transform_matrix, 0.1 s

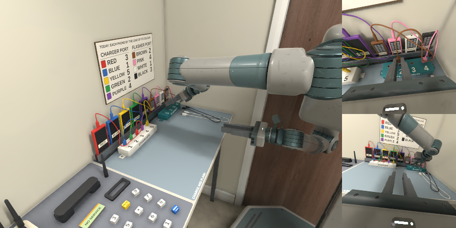R 371 133 113, 96 27 -10, 28 -96 1, 26. L 806 79 79, 76 28 -58, 34 -94 0, 14. Base. Camera 7 814 569, 64 -61 -46, -69 -72 -1
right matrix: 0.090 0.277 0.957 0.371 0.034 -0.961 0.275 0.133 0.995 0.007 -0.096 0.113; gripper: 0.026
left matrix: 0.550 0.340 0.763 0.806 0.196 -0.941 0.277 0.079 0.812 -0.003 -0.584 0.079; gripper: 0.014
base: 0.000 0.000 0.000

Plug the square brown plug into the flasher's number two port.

right matrix: 0.091 0.277 0.957 0.371 0.034 -0.961 0.275 0.133 0.995 0.008 -0.097 0.113
left matrix: 0.547 0.344 0.763 0.805 0.197 -0.939 0.282 0.080 0.813 -0.004 -0.582 0.078; gripper: 0.000
